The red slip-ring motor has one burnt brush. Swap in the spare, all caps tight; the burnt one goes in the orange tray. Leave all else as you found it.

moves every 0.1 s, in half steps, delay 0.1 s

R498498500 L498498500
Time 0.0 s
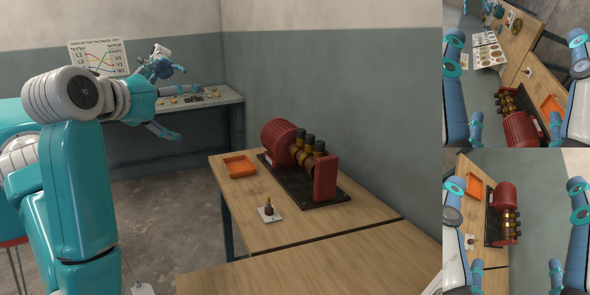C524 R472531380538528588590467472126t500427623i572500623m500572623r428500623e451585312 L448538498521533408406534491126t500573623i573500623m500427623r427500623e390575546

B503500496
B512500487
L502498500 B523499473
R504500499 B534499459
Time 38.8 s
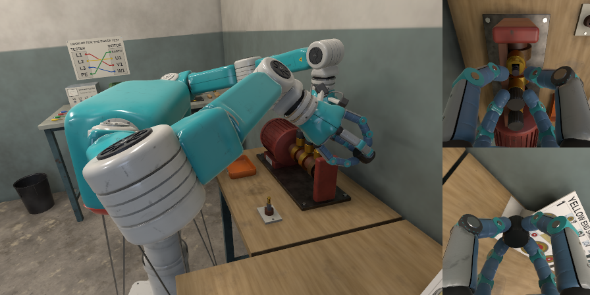C524 R562558365578562492508478403023t500483621i517500622m500519622r480500622e481534310 L566576430500600500446500416027t500521623i520500623m500480623r480500623e524537487

Ri478502487m497473483r528501482 L500522500
Ri478502487m497473483r528501482 L498520498
Ri478502487m497473483r528501482 L498516500
Ri478502487m497473483r528501482 L498510500
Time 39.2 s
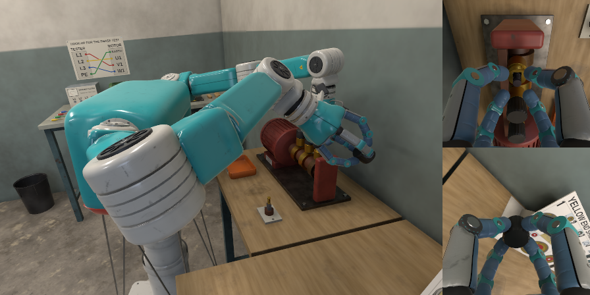C524 R562558365578562492508478403023t500483621i517500622m500519622r480500622e481534310 L567580430500600499446500416027t500521623i520500623m500480623r480500623e524540487

Ri478502487m497473483r528502482 L498504502
Rt499514493i478502487m497473483r528502482 L498500500
Rt499514493i478502487m497473483r528502482
Rt499514493i478502487m497473483r528502482
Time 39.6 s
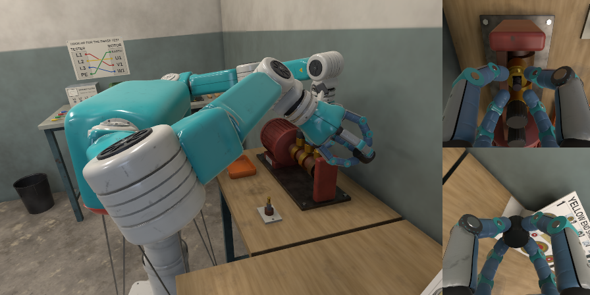C524 R562558365578562492508478403023t500483621i517500622m500519622r480500622e481534310 L567581430500600499447500415027t500521623i520500623m500480623r480500623e525541488

Ri478502487m497473483r528502482 Lt500495500i495500500m500505500r505500500
Ri478502487m497473483r528502482
Rt499513493i479502488m497473484r528502483 Lt500495500i495500500m500505500r505500500
Rt499513493i479502488m497474484r527502483 Lt500495500i494500500m500506500r506500500
Rt499513493i479502488m497474484r527502483 Lt500495500i495500500m500506500r506500500
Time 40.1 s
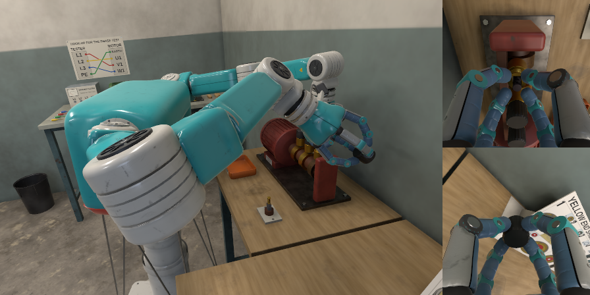C524 R562558365578562492508478403023t500483621i517500622m500519622r480500622e481534310 L567581430500600499447500416018t500515623i516500623m500484623r484500623e525541488

Rt499513493i479502488m497474484r527502483 Lt500495500i494500500m500506500r506500500
Rt499513493i480502489m496474484r527502483 Lt500495500i494500500m500506500r506500500
Rt499513493i480502489m496474484r527502483 Lt500495500i494500500m500506500r506500500
Rt499513493i480502489m496474484r527502483 Lt500497498i494500497m500506497r506500497
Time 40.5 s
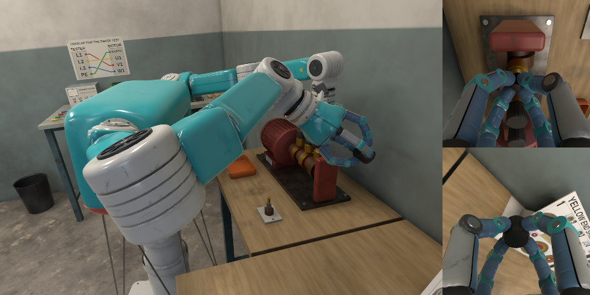C524 R562558365578562492508478403023t500483621i517500622m500519622r480500622e481534310 L567581430500600499446500416007t500510624i510500624m500490624r490500624e525541488

Rt499513493i480502488m496474484r527502483 Lt500483488i474500480m500526480r526500480
Rt499513493i480502489m496474484r527502483 Lt500472475i461500459m500539459r539500459
Rt499513493i480502489m496474484r527502483 Lt500468469i458500449m500541449r542500449
Rt499513493i480502489m496474484r527502483 Li459500451m500541451r541500451
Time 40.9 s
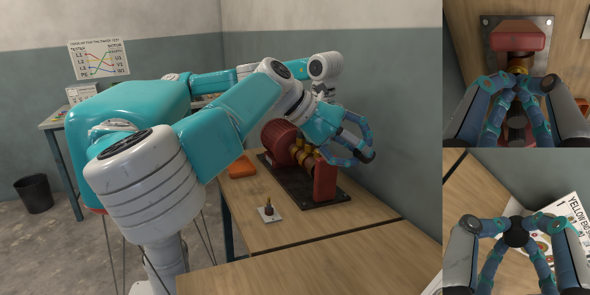C524 R562558365578562492508478403023t500483621i517500622m500519622r480500622e481534310 L567581430500600500447500416001t500508622i507500622m500493622r493500622e525541488

Rt499513493i480502489m496474484r527502483 Lt500470471
Rt499513493i480502489m496474484r527502483
Rt499513493i480502489m496474484r527502483 Lt500470472
Rt499513493i480502489m496474484r527502483
Rt499513493i480502489m496474484r527502483
Rt499513493i480502489m496474484r527502483 L498492500
Rt499513493i480502489m496474484r527502483 L498484500
Ri480502489m496474484r527502483 L498474500
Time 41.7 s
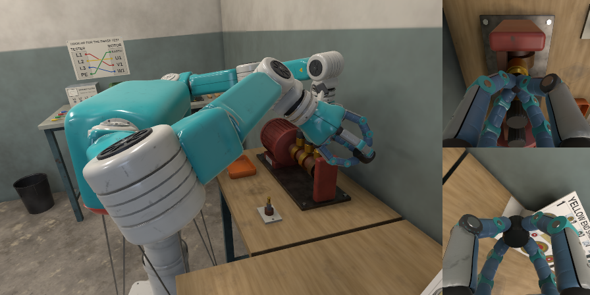C524 R562558365578562492508478403023t500483621i517500622m500519622r480500622e481534310 L567580430500600500447500416001t500507621i507500622m500493622r493500622e524540487

Ri480502489m496474484r527502483 L498466500
Ri480502489m496474484r527502483 L498460500
Ri480502489m496474484r527502483 L494458501
Ri480502489m496474484r527502483 L487458506
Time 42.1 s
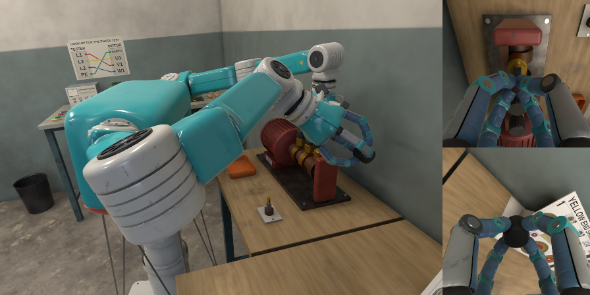C524 R562558365578562492508478403023t500483621i517500622m500519622r480500622e481534310 L567574430500600500447500416001t500507621i507500622m500493622r493500622e523536486

Ri480502489m496474484r527502483 L473462513
Ri480502489m496474484r528502483 L451470524e515482562
Ri480502489m496474484r528502483 L430482536498500502500e518478589
Rt499513493i480502489m496474483r528502482 L412492549497500504500e516482602
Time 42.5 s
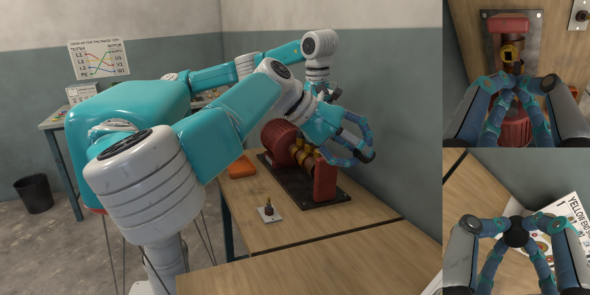C524 R562558365578562493508478403023t500483621i517500622m500519622r481500622e481534310 L557567435500600499446499416001t500507621i507500622m500493622r493500622e526532498

Rt499513493i480502489m496474483r528502482 L404504560495500505500e513496606
Rt499513493i480502489m496474484r528502482 L408522569495500505500e509514605
Rt499513493i480502489m496474484r528502482 L419534575495500505500e506532603
Rt499513493i480502489m496473484r528502482 L428544581495500507500e500540604
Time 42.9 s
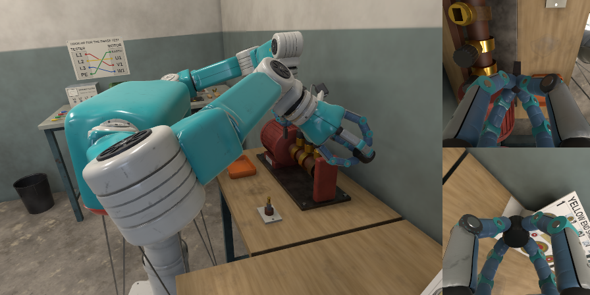C524 R562558365578562493508478403023t500483621i517500622m500519622r481500622e481534310 L540570447498600497446496416001t500507621i507500622m500493622r493500622e528534520

Rt499513493i480502489m496473484r528502482 L432552583495500507500e491540604
Rt499513493i480502489m496473484r528502482 L434554586495500507500e482536600
Rt499513493i480502489m496473484r528502482 L436554586495500507500
Rt499513493i480502489m496473484r528502482 L436554584495500507500
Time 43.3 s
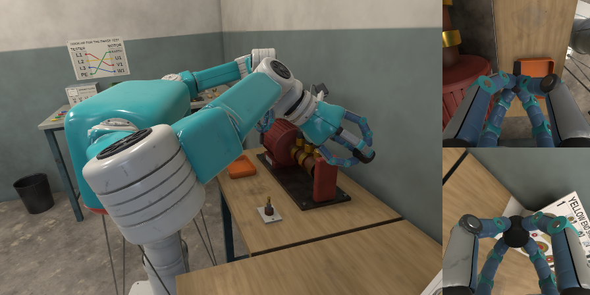C524 R562558365578563493508478403023t500483621i517500622m500519622r481500622e481535310 L524583467493599492447490416001t500507621i507500622m500493622r493500622e524542542

Rt499513493i480502489m496473484r528502482 L439552578495500505500
Rt499513493i480502489m496473484r528502482 L447558568495500505500e461550578
Rt499513493i480502489m496473484r528502482 L462558550495500503500
Rt499513493i480502489m496473484r528502482 L476556530497500504500
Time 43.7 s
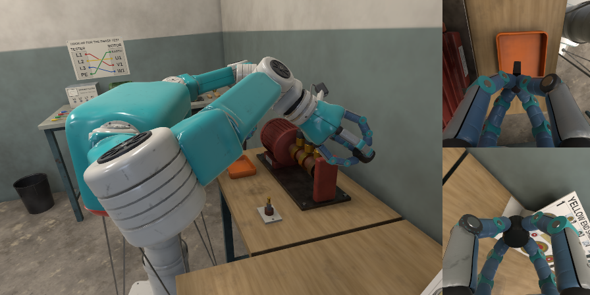C524 R562558365578562492508478403023t500483621i517500622m500519622r481500622e481535310 L514594480490599488447485416001t500507621i507500622m500493622r493500622e516551559

Rt499513493i480502489m496474484r528502482 L487546514
Rt499513493i480502489m496474484r528502482 L495532505500500502500
Rt499513493i480502489m496473484r528502482 L498518502
Rt499513493i480502489m496473483r528502481
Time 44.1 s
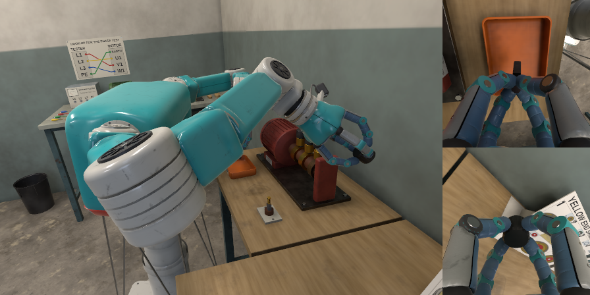C524 R562558365578562492508478403023t500483621i517500622m500519622r481500622e481535310 L511603483489599487447483417001t500507621i507500622m500493622r493500622e514556562

Rt499513493i480502489m496473483r528502481
Rt499513493i480502489m496473484r528502482
Rt499513493i480502489m496473483r528502482
Rt499513493i480502489m496473483r528502482 L500498500
Rt499513493i480502489m496473483r528502482 L500502500
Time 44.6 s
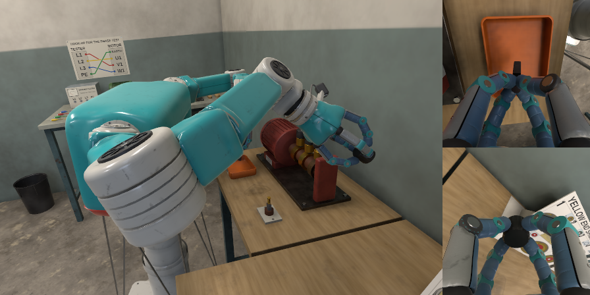C524 R562558365578562492508478403023t500483621i517500622m500519622r481500622e481535310 L511604483489599487447483417001t500507621i507500622m500493622r493500622e514556562

Rt499513493i480502489m496473483r528502482 L498510500
Rt499513493i480502489m496473483r528502482 L498518500
Rt499513493i480502489m496473483r528502482 L498522502
Rt499513493i480502489m496473483r528502482 L498524502
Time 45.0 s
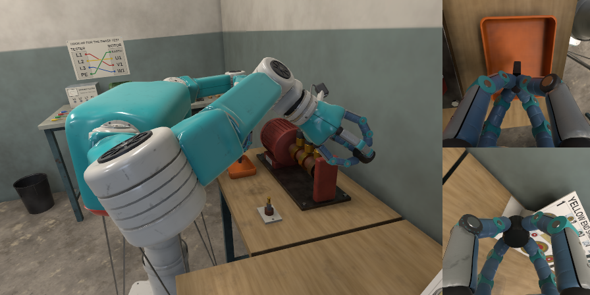C524 R562558365578562492508478403023t500483621i517500622m500519622r481500622e481535310 L511608483489599487447483417001t500507621i507500622m500493622r493500622e514558562

Rt499513493i480502489m496473483r528502482 L498522500
Rt499513493i480502489m496473483r528502482 L498516500
Rt499513493i480502489m496473483r528502482 L500508500t500480485i470500474m500531474r531500474
Rt499513493i480502489m496473483r528502482 L498502500t500496498i494500497m500506497r506500497
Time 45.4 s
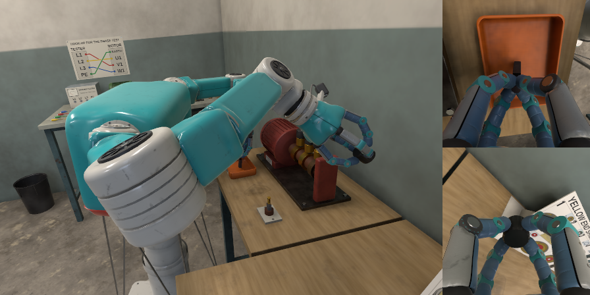C524 R562558365578562492508478403023t500483621i517500622m500519622r481500622e481535310 L511611483489599487447483417001t500507621i507500622m500493622r493500622e514561562

Rt499513493i480502489m496473483r529502482 Lt500501500i501500500m500499500r499500500
Rt499513493i480502489m496473483r529502482 Lt500502500i502500500m500498500r498500500
Rt499513493i480502489m496473483r528502481 Lt500503499i503500499m500497499r497500499
Rt499513493i480502489m496473483r529502481 Lt500506499i506500499m500493499r493500499
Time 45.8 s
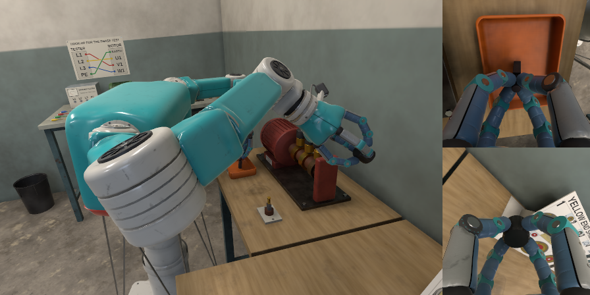C524 R562558365578562492508478403023t500483621i517500622m500519622r481500622e481535310 L511612483489599487447483417008t500511622i511500623m500490623r490500623e514561562

Rt499513493i480502489m496473483r528502481 Lt500511501i512500500m500489500r488500500
Rt499513493i480502489m496473483r529502481 Lt500508502i509500501r491500501
Rt499513493i480502489m496473483r529502481 Lm500494501
Rt499513493i480502489m496473483r529502481
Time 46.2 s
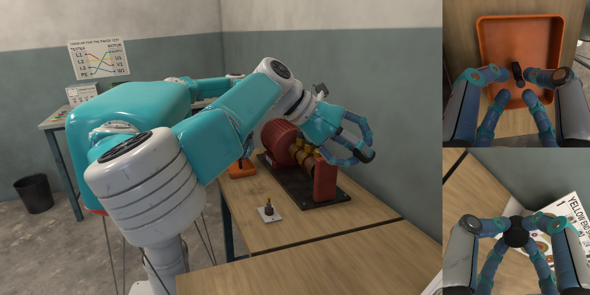C524 R562558365578562492508478403023t500483621i517500622m500519622r481500622e481535310 L511612483489599487447483417027t500520623i520500623m500480623r480500623e514561562

Rt499513493i480502489m495473483r529502481
Rt499513493i480502489m495473483r529502481
Rt499513493i480502489m495473483r529502481
Rt499513493i480502489m495473483r529502481
Rt499513493i480502489m495473483r529502481
Rt499513493i480502489m495473483r529502481 L500496498
Rt499513493i480502489m495473483r529502481 L501490492
Rt499513493i480502489m495473483r529502481 L502480480
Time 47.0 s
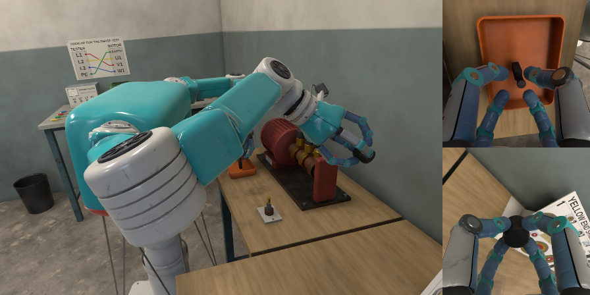C524 R562558365578562492508478403023t500483621i517500622m500519622r481500622e481535310 L512611482489599487447483417028t500520624i520500623m500479623r480500623e514561561

Rt499513493i480502489m495473483r529502481 L505470462500500498500
Rt499513493i480502489m495473483r529502481 L509466441503500496500
Rt499513493i480502489m495473483r529502481 L513466419505500497500
Rt499513493i480502489m495473483r529502481 L516472403505500497500
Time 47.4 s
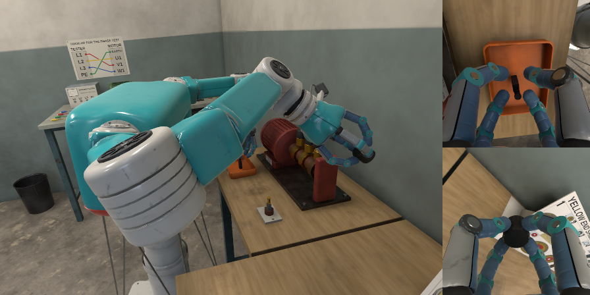C524 R562558365578562492508478403023t500483621i517500622m500519622r481500622e481535310 L514604468491599490447486416028t500520624i520500623m500479623r480500623e522558548

Rt499513493i480502489m495473483r529502481 L519480394505500495500
Rt499513493i480502489m495473483r529502481 L521486386505500493500
Rt499513493i480502489m495473483r529502481 L519488384505500493500
Rt499513493i480502489m495473483r529502481 L519488384505500495500
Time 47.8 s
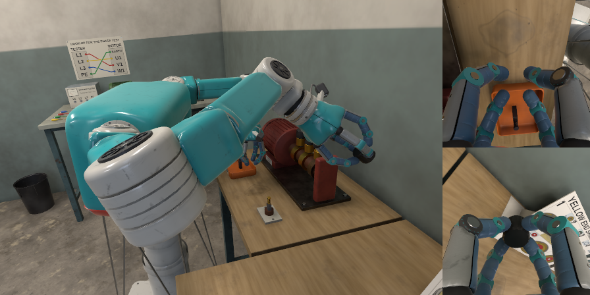C524 R562558365578562492508478403023t500483621i517500622m500519622r481500622e481535310 L519602447494600493446491416028t500520623i520500623m500479623r480500623e530556522

Rt499513493i480502489m495473483r529502481 L519488386505500495500
Rt499513493i480502489m495473483r529502481 L518490387505500493500
Rt499513493i480502489m495473483r529502481 L517494393505500493500
Rt499513493i480502489m495473483r529502481 L515500407505500495500
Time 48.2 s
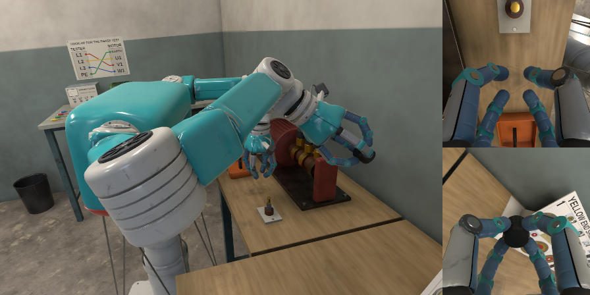C524 R562558365578562492508478403023t500483621i517500622m500519622r481500622e481535310 L523600420498600499446498416028t500520624i520500623m500479623r480500623e528552495

Rt499513493i480502489m495473483r529502481 L513504427503500496500
Rt499513493i480502489m495473483r529502481 L510506447501500496500
Rt499513493i480502489m495473483r529502481 L506506467
Rt499513493i480502489m495473483r529502481 L501504482
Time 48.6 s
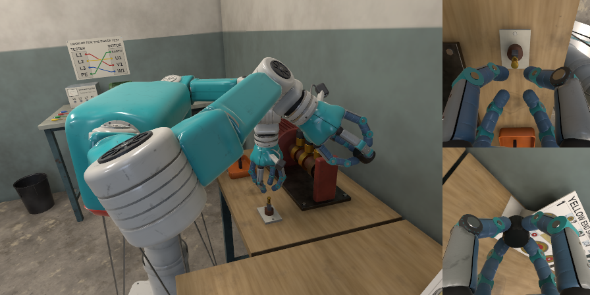C524 R562558365578562492508478403023t500483621i517500622m500519622r481500622e481535310 L525602410500600500446500416028t500520624i520500623m500479623r480500623e523551482

Rt499513493i480502489m495473483r529502481
Rt499513493i480502489m495473483r529502481
Rt499513493i480502489m495473483r529502481
Rt499513493i480502489m495473483r529502481
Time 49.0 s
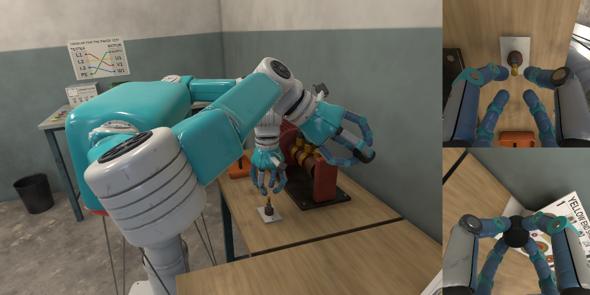C524 R562558365578562492508478403023t500483621i517500622m500519622r481500622e481535310 L526602409500600500446500416028t500520624i520500623m500479623r480500623e523551482

Rt499513493i480502489m495473483r529502481
Rt499513493i480502489m495473483r529502481 L500504502
Rt499513493i480502489m495473483r529502481 L502512502
Rt499513493i480502489m495473483r529502481 L502520502
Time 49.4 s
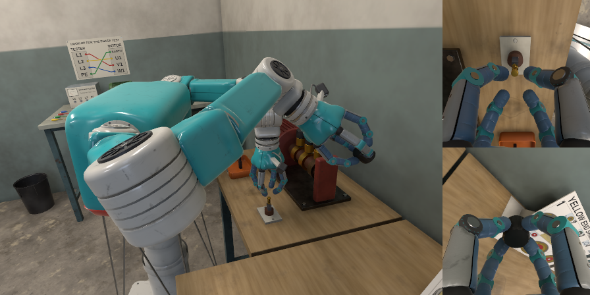C524 R562558365578562492508478403023t500483621i517500622m500519622r481500622e481535310 L526604410500600500446500416028t500520623i520500623m500479623r480500623e523552482

Rt499513493i480502489m495473483r529502481 L500524502
Rt499513493i480502489m495473483r529502481 L500524502
Rt499513493i480502489m495473483r529502481 L500522502
Rt499513493i480502489m495473483r529502481 L498516500
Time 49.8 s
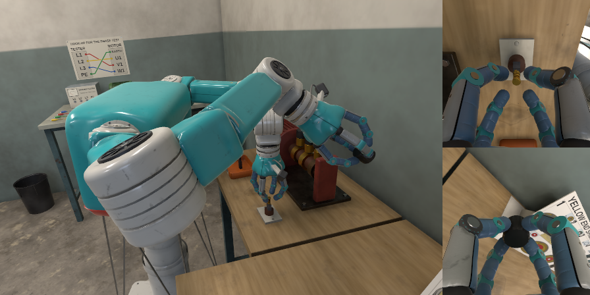C524 R562558365578562492508478403023t500483621i517500622m500519622r481500622e481535310 L526609410500600500446500416028t500520624i520500623m500479623r480500623e523555482

Rt499513493i480502489m495473483r529502481 L498506500
Rt499513493i480502489m495473483r529502481
Rt499513493i480502489m495473483r529502481 L500498500t500497500i498500500m500503500r503500500
Rt499513493i480502489m495473483r529502481 Lt500494500i495500500m500505500r505500500
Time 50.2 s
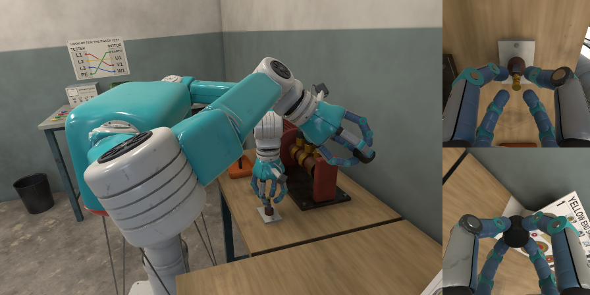C524 R562558365578562492508478403023t500483621i517500622m500519622r481500622e481535310 L526611410500600500446500416027t500520623i520500623m500480623r480500623e523556482

Rt499513493i480502489m495473483r529502481 Lm500505500r505500500
Rt499513493i480502489m495473483r529502481 Lt500494500i495500500m500505500r505500500
Rt499513493i480502489m495473483r529502481 Lt500494500i495500500m500505500r505500500
Rt499513493i480502489m495473483r529502481 Lt500494500i495500500m500505500r505500500
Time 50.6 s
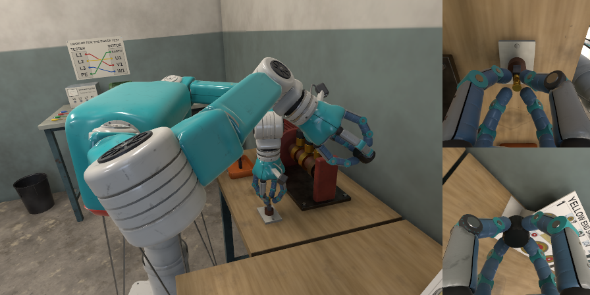C524 R562558365578562492508478403023t500483621i517500622m500519622r481500622e481535310 L526611410500600500446500416014t500512624i515500623m500485623r486500623e523556482

Rt499513493i480502489m495473483r529502481 Lt500494500i495500500m500506500r506500500
Rt499513493i480502489m495473483r529502481 Lt500494500i495500500m500506500r506500500
Rt499513493i480502489m495473483r529502481 Li494500500m500506500r506500500
Rt499513493i480502489m495473483r529502481 Lt500499499i494500500m500501499r506500500
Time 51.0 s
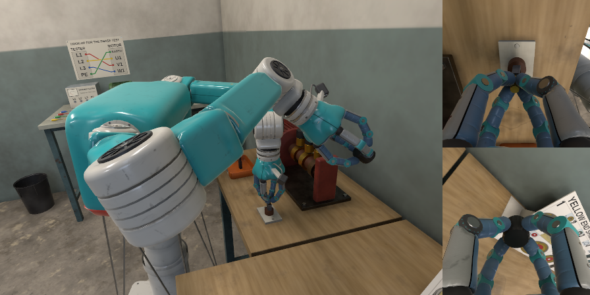C524 R562558365578562492508478403023t500483621i517500622m500519622r481500622e481535310 L526611410500600500446500416005t500508625i510500624m500489625r491500624e523556482

Rt499513493i480502489m495473483r529502481 Lt500486491i483500489m500519488r518500489
Rt499513493i480502489m495473483r529502481 Lt500473478i466500469m500536468r534500468
Rt499513493i480502489m495473483r529502481 Lt500465466i458500448m500544448r542500446
Rt499513493i480502489m495473483r529502481 Lm500544446
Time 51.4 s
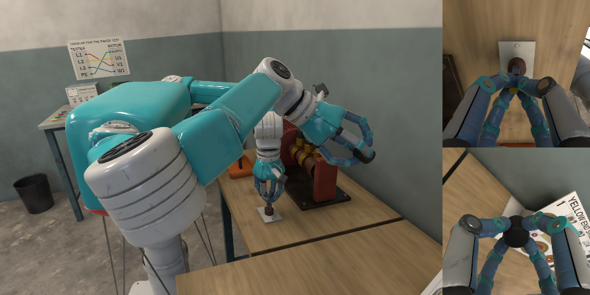C524 R562558365578562492508478403023t500483621i517500622m500519622r481500622e481535310 L526611410500600500446500416001t500503622i507500622m500489624r494500622e523556482

Rt499513493i480502489m495473483r529502481 Lt500470470i461500452m500546444r540500451
Rt499513493i480502489m495473483r529502481 Lt500470471i461500453m500545447
Rt499513493i480502489m495473483r529502481
Rt499513493i480502489m495473483r529502481
